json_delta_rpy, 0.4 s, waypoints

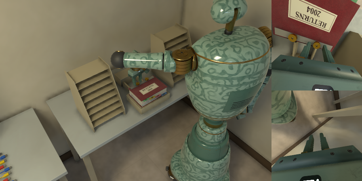R 134 -280 591, 52 1 -85, 85 1 52, 22. L 401 360 924, 0 0 -100, -37 93 0, 40. Base. Camera -808 738 2041, 70 -21 -69, -34 -94 -6

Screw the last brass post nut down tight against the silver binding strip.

{"right": {"position": {"x": -0.1, "y": -0.1, "z": 0.1}}, "left": {"position": {"x": -37.6, "y": 8.2, "z": 69.4}, "rotation": {"roll": 0.0, "pitch": 0.0, "yaw": 0.1}}}
